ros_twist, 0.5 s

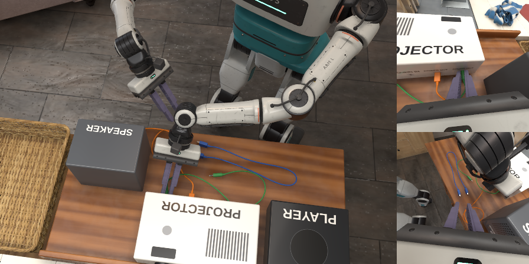R 486 -116 127, 9 58 -81, 99 -16 0, 23. L 687 -10 49, 64 13 -76, 42 -88 21, 11. Base. Camera 961 289 1258, -37 -24 -90, -54 84 -1

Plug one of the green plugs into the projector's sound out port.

right_twist: {linear: {x: 0.000, y: 0.000, z: 0.000}, angular: {x: 0.00, y: 0.00, z: 0.00}}
right_gripper: {position: 0.023}
left_twist: {linear: {x: -0.001, y: -0.001, z: 0.000}, angular: {x: 0.00, y: -0.01, z: 0.00}}
left_gripper: {position: 0.026}
cmd_vel: {linear: {x: -0.001, y: 0.000}, angular: {z: -0.001}}
